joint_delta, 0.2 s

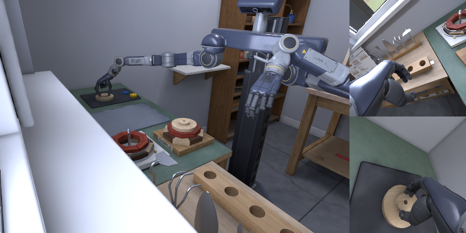R joints 84 80 -82 30 87 -49 -16, 376 -804 35, 0 0 -100, 74 -67 0, 41, tips 15 19 124, 25 75 125, 7 76 125, -10 40 59, -21 40 54. L joints 59 94 -59 124 77 -97 61, 412 191 235, 0 0 -100, -100 0 0, 30, tips 15 -24 124, 24 -69 125, 7 -70 125, -10 -40 66, -22 -39 59. Torso joints 482. Base. Camera 1125 443 533, -69 -59 -42, -66 75 4

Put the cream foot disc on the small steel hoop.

R504506501508498494506485t504538487i497480495m499480493r500501498l500501498 L500500500500500500500501t500500500i500500500r500500500l501500500 B500500500
